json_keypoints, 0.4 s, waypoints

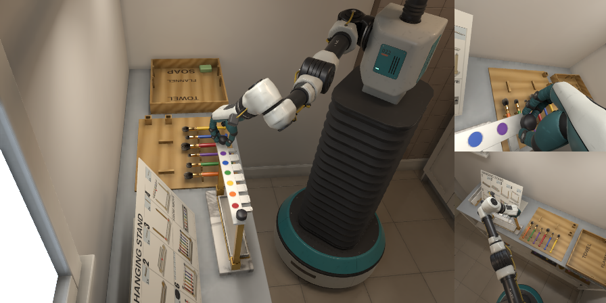R 665 -257 259, -1 1 -100, 2 -100 -1, 21, tips 15 29 124, 24 64 125, 6 65 126, -10 41 57, -21 40 52. Base. Camera 1378 243 1016, -61 -41 -68, -60 80 6
{"arm": {"points": [665.8, -258.1, 378.8, 664.4, -237.1, 258.9, 665.2, -277.7, 258.7], "thumb": [15.2, 28.9, 124.3], "index": [23.9, 63.6, 125.3], "middle": [5.8, 65.4, 125.5], "ring": [-9.5, 41.3, 57.3], "little": [-21.3, 40.5, 52.3]}, "base": [0.0, 0.0, 0.000]}

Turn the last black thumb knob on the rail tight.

{"arm": {"points": [665.1, -257.7, 379.4, 657.1, -235.0, 259.6, 670.4, -279.1, 259.2], "thumb": [15.2, 26.9, 124.3], "index": [24.9, 65.6, 125.3], "middle": [5.8, 68.7, 125.7], "ring": [-9.5, 40.3, 58.3], "little": [-21.3, 39.5, 53.3]}, "base": [-0.4, 0.6, -0.001]}
